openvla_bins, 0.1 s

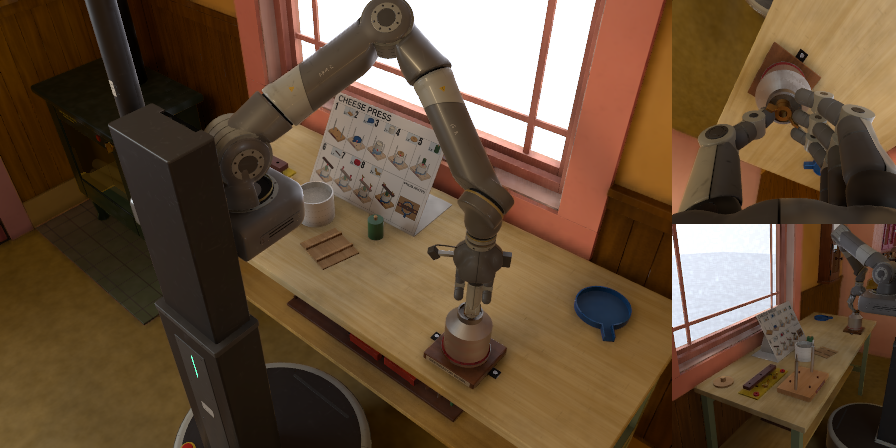R 297 170 1386, 5 76 65, 22 -64 74, 23, tips 0 -24 175, 30 22 177, 0 22 178, -30 22 177. Base. Camera 1219, -5 -76 -64

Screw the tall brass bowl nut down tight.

128 124 125 128 128 128 35 128 128 128 128 128 128 128 128 128 128 128 128 128 128 128
